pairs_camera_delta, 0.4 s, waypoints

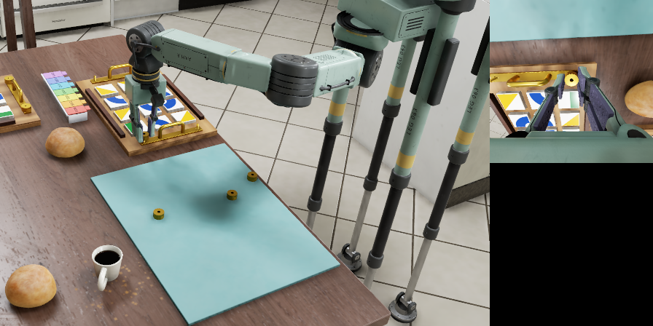R -245 -80 1649, -11 80 58, -87 21 -45, 22. Base. Camera 986, 11 -80 -59

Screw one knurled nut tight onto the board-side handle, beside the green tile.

position x=-1 y=+5 z=+3 grip=-5 | base forward=+0 left=+0 turn_left=+0.0
